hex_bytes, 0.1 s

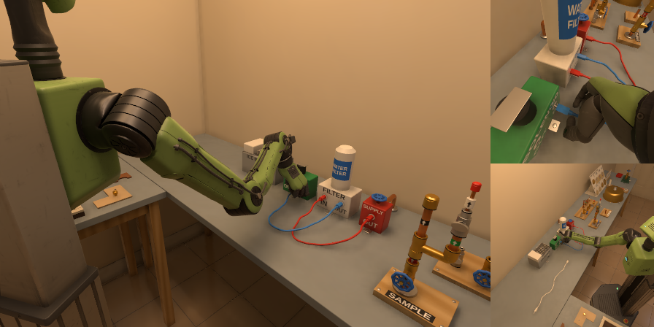R 189 522 935, 3 88 46, 64 34 -69, 12, tips 17 28 107, 17 66 108, 6 44 74, -10 40 66. Base. Camera 567, 0 40 92, 100 0 0

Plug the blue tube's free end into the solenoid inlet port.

80180280B80D7F7807E07800800800800800800800800800800800800800800800
